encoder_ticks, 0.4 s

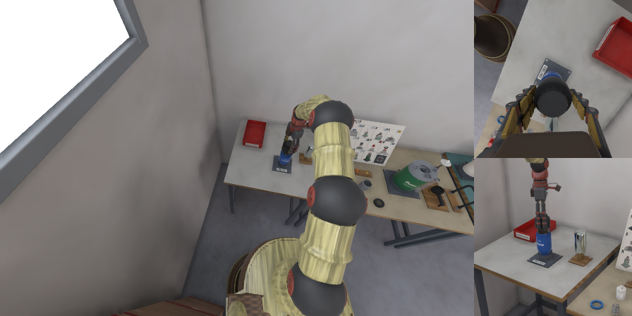R joints 11 48 26 61 0 45 -118, 741 -131 987, 0 0 -100, 95 30 0, 72. Torso joints 424. Camera 55 189 1903, 55 0 -84, 0 -100 0
2168,2590,2339,2746,2049,2563,702,72,424

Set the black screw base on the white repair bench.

2109,2550,2342,2775,2049,2574,927,60,424
